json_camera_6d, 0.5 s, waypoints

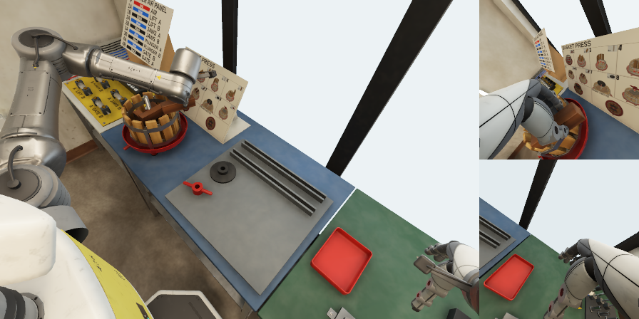R 361 227 447, -3 64 77, 71 -52 47, 104, tips 9 -10 133, 25 112 135, 7 113 135, -11 113 131. L -213 -226 870, -13 60 79, 45 74 -49, 24, tips 15 -29 134, 25 -69 135, 7 -70 135, -11 -47 60. Base. Camera 782, 3 -64 -77
{"right": {"position": [0.361, 0.227, 0.447], "rotation": [-0.699, -0.564, 0.439, 0.714, -0.522, 0.467], "gripper": 0.104, "thumb": [0.009, -0.010, 0.133], "index": [0.025, 0.112, 0.135], "middle": [0.007, 0.113, 0.135], "ring": [-0.011, 0.113, 0.131]}, "left": {"position": [-0.213, -0.226, 0.870], "rotation": [0.882, -0.291, 0.371, 0.453, 0.742, -0.494], "gripper": 0.024, "thumb": [0.015, -0.029, 0.134], "index": [0.025, -0.069, 0.135], "middle": [0.007, -0.070, 0.135], "ring": [-0.011, -0.047, 0.060]}, "base": [0.000, 0.000, 0.000]}

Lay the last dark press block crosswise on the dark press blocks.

{"right": {"position": [0.361, 0.227, 0.447], "rotation": [-0.699, -0.564, 0.438, 0.714, -0.522, 0.467], "gripper": 0.104, "thumb": [0.009, -0.010, 0.133], "index": [0.025, 0.112, 0.135], "middle": [0.007, 0.113, 0.135], "ring": [-0.011, 0.113, 0.131]}, "left": {"position": [-0.359, -0.314, 0.902], "rotation": [0.701, -0.478, 0.529, 0.698, 0.612, -0.371], "gripper": 0.010, "thumb": [0.016, -0.057, 0.125], "index": [0.024, -0.056, 0.131], "middle": [0.006, -0.058, 0.129], "ring": [-0.011, -0.047, 0.060]}, "base": [0.000, 0.000, 0.000]}
